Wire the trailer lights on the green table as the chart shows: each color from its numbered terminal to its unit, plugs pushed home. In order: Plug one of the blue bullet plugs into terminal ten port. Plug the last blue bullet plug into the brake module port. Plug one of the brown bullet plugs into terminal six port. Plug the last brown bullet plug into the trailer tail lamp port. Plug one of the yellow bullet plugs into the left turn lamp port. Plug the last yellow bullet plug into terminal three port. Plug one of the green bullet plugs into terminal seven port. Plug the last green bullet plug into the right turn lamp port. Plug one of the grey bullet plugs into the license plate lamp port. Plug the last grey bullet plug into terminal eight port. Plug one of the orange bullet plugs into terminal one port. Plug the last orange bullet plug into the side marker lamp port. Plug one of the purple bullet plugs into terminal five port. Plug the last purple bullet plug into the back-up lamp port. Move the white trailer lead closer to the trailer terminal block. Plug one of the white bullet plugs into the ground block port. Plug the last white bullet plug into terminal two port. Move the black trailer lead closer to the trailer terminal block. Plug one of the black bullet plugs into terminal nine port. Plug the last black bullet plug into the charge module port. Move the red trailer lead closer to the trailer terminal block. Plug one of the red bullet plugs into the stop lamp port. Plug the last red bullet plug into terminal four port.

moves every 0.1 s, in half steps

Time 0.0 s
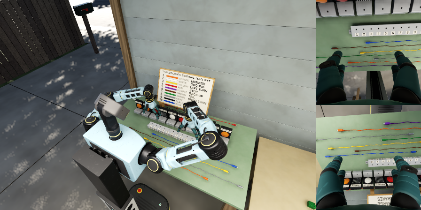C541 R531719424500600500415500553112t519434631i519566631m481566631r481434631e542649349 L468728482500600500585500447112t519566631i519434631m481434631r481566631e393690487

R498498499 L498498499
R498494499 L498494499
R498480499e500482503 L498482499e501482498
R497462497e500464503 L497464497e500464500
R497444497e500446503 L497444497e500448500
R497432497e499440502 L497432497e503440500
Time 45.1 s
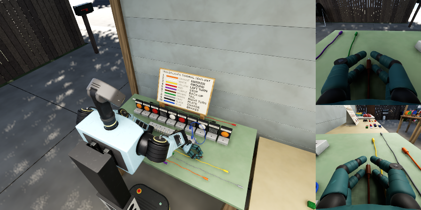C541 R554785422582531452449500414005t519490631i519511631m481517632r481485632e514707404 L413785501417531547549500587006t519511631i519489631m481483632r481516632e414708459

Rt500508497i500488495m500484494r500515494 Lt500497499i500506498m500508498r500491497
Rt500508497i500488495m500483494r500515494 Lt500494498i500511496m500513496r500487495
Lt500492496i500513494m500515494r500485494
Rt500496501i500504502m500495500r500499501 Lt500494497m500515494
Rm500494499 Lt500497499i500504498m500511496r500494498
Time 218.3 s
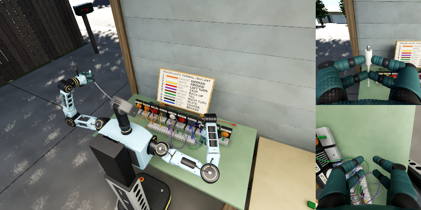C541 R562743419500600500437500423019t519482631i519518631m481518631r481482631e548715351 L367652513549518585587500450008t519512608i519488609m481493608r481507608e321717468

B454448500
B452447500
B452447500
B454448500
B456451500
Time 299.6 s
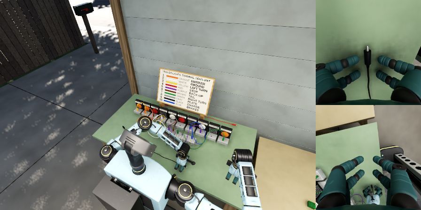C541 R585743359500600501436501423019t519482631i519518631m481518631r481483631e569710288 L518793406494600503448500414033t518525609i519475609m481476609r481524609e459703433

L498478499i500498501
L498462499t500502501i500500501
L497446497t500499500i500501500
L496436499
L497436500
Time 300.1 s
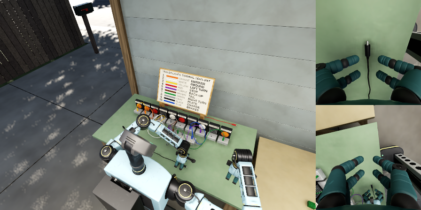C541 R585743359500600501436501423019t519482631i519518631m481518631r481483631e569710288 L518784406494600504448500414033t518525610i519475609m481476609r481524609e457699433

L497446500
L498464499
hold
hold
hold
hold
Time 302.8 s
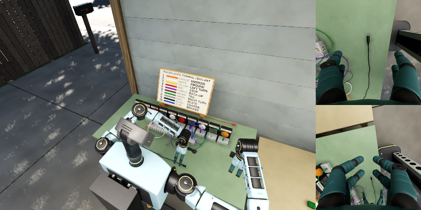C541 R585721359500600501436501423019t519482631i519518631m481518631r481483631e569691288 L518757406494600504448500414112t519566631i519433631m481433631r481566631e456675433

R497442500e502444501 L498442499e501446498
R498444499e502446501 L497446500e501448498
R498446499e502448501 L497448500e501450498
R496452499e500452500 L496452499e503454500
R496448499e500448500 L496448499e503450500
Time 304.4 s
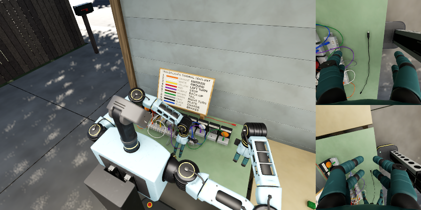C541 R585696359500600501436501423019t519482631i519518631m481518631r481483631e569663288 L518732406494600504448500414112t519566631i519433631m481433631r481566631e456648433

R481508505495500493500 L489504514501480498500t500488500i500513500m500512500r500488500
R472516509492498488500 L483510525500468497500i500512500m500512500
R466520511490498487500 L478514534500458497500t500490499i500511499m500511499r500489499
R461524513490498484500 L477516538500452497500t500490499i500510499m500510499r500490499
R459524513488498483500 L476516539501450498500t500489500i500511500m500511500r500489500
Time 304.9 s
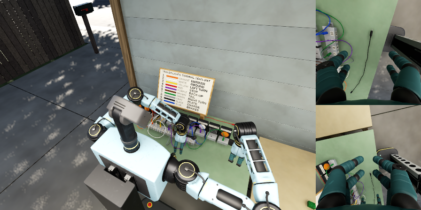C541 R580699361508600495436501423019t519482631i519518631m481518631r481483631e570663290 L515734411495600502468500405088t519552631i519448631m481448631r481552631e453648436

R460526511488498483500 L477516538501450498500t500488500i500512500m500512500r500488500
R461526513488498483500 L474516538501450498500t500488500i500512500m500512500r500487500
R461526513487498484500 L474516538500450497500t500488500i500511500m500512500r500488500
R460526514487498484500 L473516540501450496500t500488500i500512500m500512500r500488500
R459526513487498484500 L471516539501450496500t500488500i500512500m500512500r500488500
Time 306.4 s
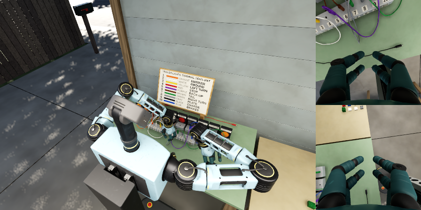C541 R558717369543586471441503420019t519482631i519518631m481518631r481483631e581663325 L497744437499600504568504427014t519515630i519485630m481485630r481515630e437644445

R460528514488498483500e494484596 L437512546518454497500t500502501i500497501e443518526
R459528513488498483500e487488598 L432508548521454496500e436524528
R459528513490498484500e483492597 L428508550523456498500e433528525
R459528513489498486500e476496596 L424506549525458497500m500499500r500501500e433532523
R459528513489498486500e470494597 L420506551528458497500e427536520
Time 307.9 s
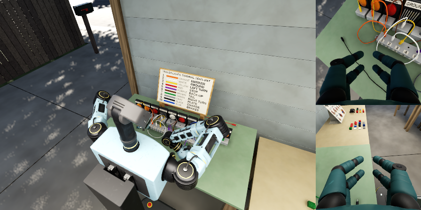C541 R535735378571555455446502416019t519482631i519518631m481518631r481483631e554659382 L447747470480578559598518509019t519517631i519482631m481482631r481518631e395663452

R461534510490498484500e416518553 L407500548542470506500
R463536511490498484500e419530545 L407500548542470506500
R463536511489498486500 L407502545540470504500
R463536511489498486500 L407502545540470504500
R463540511489498486500 L407506545542470506500
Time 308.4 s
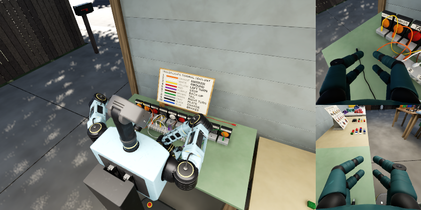C541 R527742381577542452447501415019t519482631i519518631m481518631r481483631e538666391 L428747481464558573593514534019t519517631i519482631m481482631r481518631e389666451

R464542509490496484500 L407508545542470506500
R467546509491496485500 L405512541542470506500
R474550507493498489500e453566501 L405518534540470504500
R483550505497498495500e471560494 L415532513533474504500
R493548499e484548492 L427546492524482502500
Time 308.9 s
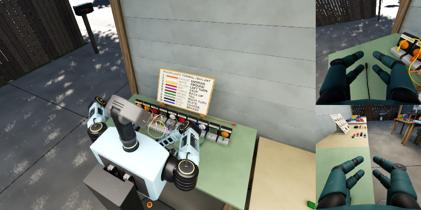C541 R521752383581531450448500415019t519482631i519518631m481518631r481483631e527680393 L408750489447536577583503555019t519517631i519482631m481482631r481518631e387672450

R500542497e484534495 L449552474513490503500
R501532496 L465546467
L482532475502498501500
R500508497 L493516484
hold
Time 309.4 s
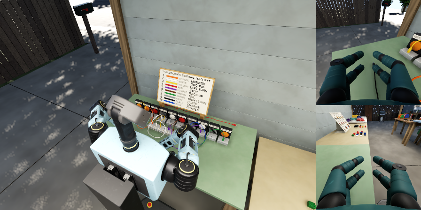C541 R521758383581531451448500414019t519482631i519518631m481518631r481483631e524684392 L400758485444531577581500559019t519517631i519482631m481482631r481518631e388679449

hold
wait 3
R503500497
R504500495
L503496497
hold
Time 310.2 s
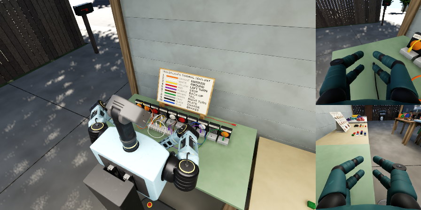C541 R521758383581531451448500414019t519482631i519518631m481518631r481483631e525684392 L400758485444531577581500559019t519517631i519482631m481482631r481518631e388679449

hold
hold
B501501500
B508505500
B520514501
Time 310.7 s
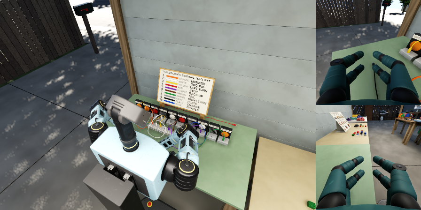C541 R521758384581531451448500414019t519482631i519518631m481518631r481483631e525684393 L401757486444531577581500559019t519517631i519482631m481482631r481518631e388679450

L500502503 B533522502
B539527503
B538526503
B528520502
B514510501
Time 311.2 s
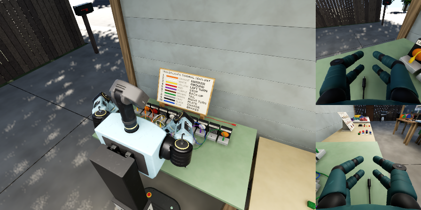C541 R518758408582530451449499414019t519482631i519518631m481518631r481483631e522684414 L397759509443532576580501560019t519517631i519482631m481482631r481518631e385679470

hold
hold
hold
hold
hold
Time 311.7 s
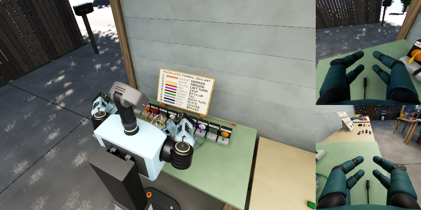C541 R519758406582531451449500414019t519482631i519518631m481518631r481483631e522684415 L397758506443531576580500560019t519517631i519482631m481482631r481518631e385679471

R500500503
hold
hold
hold
hold
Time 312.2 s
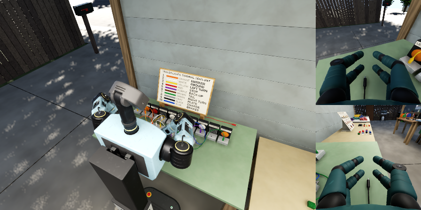C541 R519758406582531452449500414019t519482631i519518631m481518631r481483631e522684415 L397758506443531576580500560019t519517631i519482631m481482631r481518631e385679471

hold
hold
R504522495 L499520494
R505546494e496542486 L498544490
R509576492500498500500e490570474 L493574487
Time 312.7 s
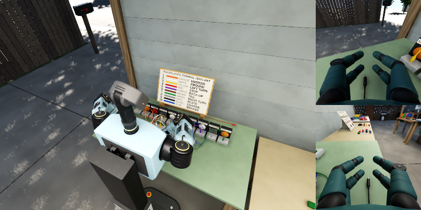C541 R519762406582531451449500414019t519482631i519518631m481518631r481483631e522687414 L397762506443531576580500560019t519517631i519482631m481482631r481518631e386681471

R511594493e490590461 L491594485
R512600492e481592456 L491600485
R509596492e478588451 L493596487
R506578492e477572455 L498578490
R504562495e479558460 L499558492
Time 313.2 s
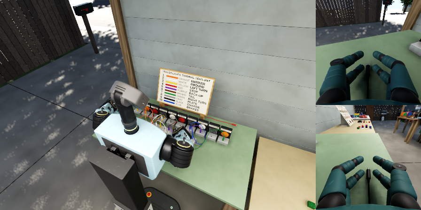C541 R521781405582530451449499414019t519482631i519518631m481518631r481483631e518704406 L395781504443530576580500560019t519517631i519482631m481482631r481518631e395694468

R504542495e484540469 L501540496
R503530497e488526477 L501526496
L501514498
hold
R500504497502498501500
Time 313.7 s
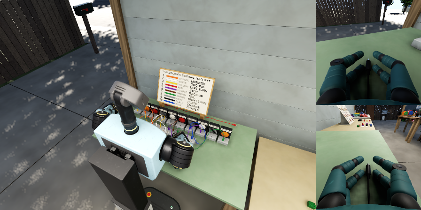C541 R521785405582530452450500414019t519482631i519518631m481518631r481482631e515710402 L395785504443530576580500560019t519517631i519482631m481483631r481518631e397698466

Rt500505500i500495500m500496500r500505500 Lt500495500i500505500m500505500r500495500
hold
Rt500505500i500495500m500496500 Lt500495500
Rt500504500i500495500m500495500r500506500 Lt500496500i500505500m500506499r500493499
Rt500503500m500494500r500507499 Lt500499500i500501500m500504499r500496499
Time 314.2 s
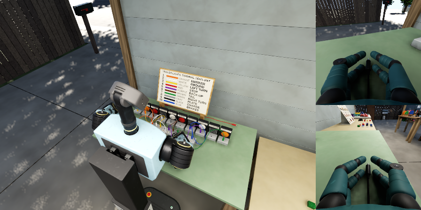C541 R521785405583531453450500413007t519488631i519512631m481517632r481483632e515710402 L395785504443530576580500560007t519511631i519488631m481483632r481517632e397698466

Rr500507499 Lt500496499i500506498m500510497r500490497
Ri500498499m500496498r500505498 Lt500493497i500510496m500515495r500485495
Rt500505498i500493497m500491496r500509496 Lt500492496i500512494m500517493r500483493
Rt500508497i500489496m500486495r500513495 Lt500494497i500510496m500517494r500488495
Rt500508496i500488495m500484494r500514494 Lt500498500i500504499m500512496r500494498
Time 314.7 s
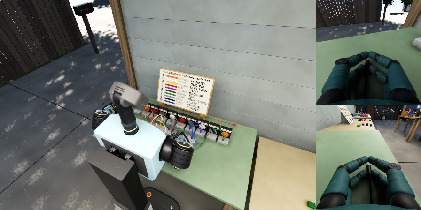C541 R521785404582531452450500413000t519493630i519506629m481515631r481490630e515710402 L395785504442530576580501560000t519506629i519494628m481485631r481509630e397699466

Lt500501501i500499501m500508498r500498500
Rt500497501i500505502m500495500r500500501
Rm500494500 Lr500498499
R503500503t500496502m500493500r500500502 L503500500t500503501i500497502m500506499r500500501
R504494501t500498501i500502501m500492499 L503494500m500508499
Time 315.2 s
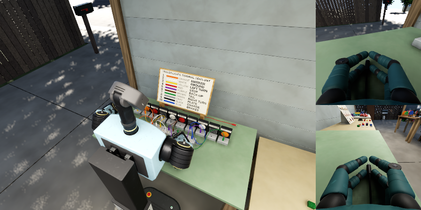C541 R521785404582531452450499413003t519490631i519510631m481515633r481488632e515710402 L395785504443530576580501560001t519509630i519492630m481484632r481511631e397698466

R504486501m500491498 L503486500t500502501m500509499
R503478500m500491497 L503478500m500509498
R500480497m500492497r500504498 L500478497501500498500m500508498
R499486494m500492497r500505498 Lm500508497r500496498
Rr500506497 Lr500495498
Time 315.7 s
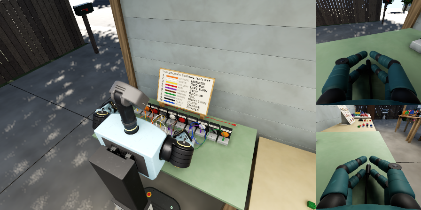C541 R521782405582531453450500413004t519490631i519510631m481511632r481486633e518708403 L395782504443531576580500560004t519510631i519490631m481489632r481514633e395696468

Rr500507497 Lm500508497r500494498
R501500498r500508497 Lr500493498
Rm500492497r500509497 Lr500492497
Rm500492496r500510496 Lm500508497r500491497
R500498497 L501496496r500490497
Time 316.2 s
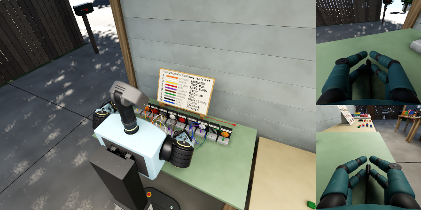C541 R521782405582531453450500413004t519490631i519510631m481511632r481486632e518708403 L395782504443531576580500560004t519510631i519490631m481489632r481514632e395696468

R500484500503500503500r500511496 L504486480498500499500m500508496r500490496
R500468503505500507500r500511495 L512472460498498496500r500489496
R512454504511502514500m500491496r500512495 L538458441493494487500
R526448503518504522500 L568450432489490478500m500509496r500489496
R539446503523506529500m500490496r500512495 L592450428486486470500r500488495
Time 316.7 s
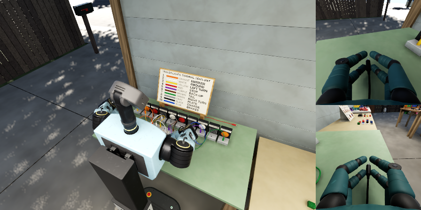C541 R523775406579541455450502414004t519490631i519510631m481512632r481488632e527701406 L402776495444539573578496563004t519510631i519490631m481488632r481513632e393692469

R543448501525506533500 L605450428484484469500m500510496r500488495
R546450501525506533500m500489496r500513495 L609452429482484468500r500488495
R544450500523506532500 L611454430482484468500m500511495r500487495
R541452500523506532500m500489495 L611454430482484465500e532488511
R541454500523506532500m500488495r500514495 L611454430482484465500m500512495e547480515
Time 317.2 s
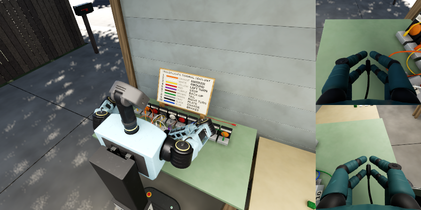C541 R532765407565566462446505416004t519490631i519510631m481512632r481488631e550685403 L424767480448560560568487572004t519510631i519490631m481488632r481512632e396689471

R541460500523506532500 L612456432481484464500r500487494e553478514
R540464499523506532500m500487495r500514494 L612460432481484464500r500486494e558476514
R535470498526506531500 L610464432479482462500m500513495e554480510
R534472497526506531500m500486494r500515494 L607468435480482461500m500514494e545484508
R531476497524506530500 L600472437479482460500r500486494e532496502
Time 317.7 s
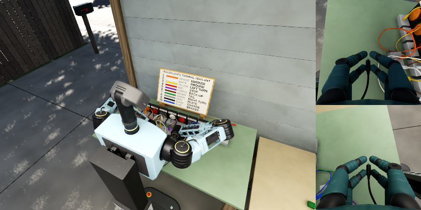C541 R539759407546585474441507419004t519490631i519510631m481512632r481489632e567673388 L447760467460580545555481581004t519510631i519490631m481488632r481512631e406684473

R530480498523504532500 L596476442479482460500
R528484497523504532500m500485493r500515493 L591480445479482460500m500515494r500485494
R527486499525504533500e540474396 L588484448479482460500
R524490496525506533500m500484493 L586488451479482460500m500516493r500485493
R523492498526504531500r500516493 L582490453479482460500
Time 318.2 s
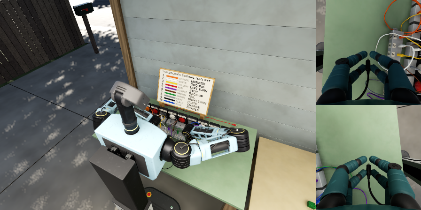C541 R544756407524596488437506422004t519490631i519510631m481512632r481489632e577667367 L466757456480594529539481590004t519510631i519490631m481488632r481511631e410686473

R521494496526504531500m500483493 L581492455479484460500r500484493
R520494498526504531500e509508384 L578494455477484458500m500517493
R521494496525506533500m500483492r500516492 L578494455477482458500
R523496498523506532500m500482492 L578494455477482458500m500518492
R523496498523506532500r500517492 L578496455479482460500r500484493
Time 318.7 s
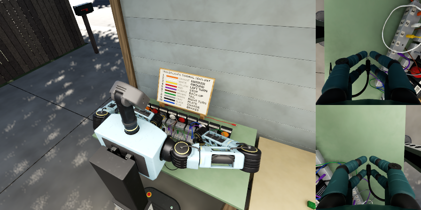C541 R548756407501600505433505426004t519490631i519510631m481512632r481489631e579668344 L482756446504599513523486596004t519510631i519490631m481488632r481511631e412690471

R521496499526504531500 L578496455480482458500r500483493
R517496498524504530500m500481491 L575496458482484459500m500519492
R517498498524504527500r500517492 L568496460482484462500m500519491r500483492
R513498500518504522500m500480491 L555496467484488469500m500520491
R510498500515504517500r500518492 L543498476486490476500r500482492e503514493
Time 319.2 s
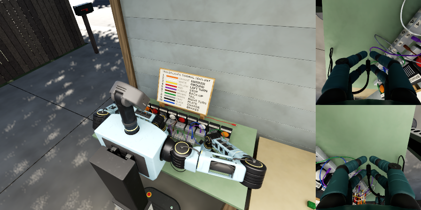C541 R552755407482596521430503428004t519490631i519510631m481512632r481489631e576668329 L497755438527596503510494599004t519510631i519490631m481488632r481511632e413695469

R504496501510502510500 L525498485
Rm500479490r500518491 Lm500520490r500482491
R498498499 L503498497
Rr500519491 L498498499500500497500m500521490r500481491
Rm500479490 L498500499
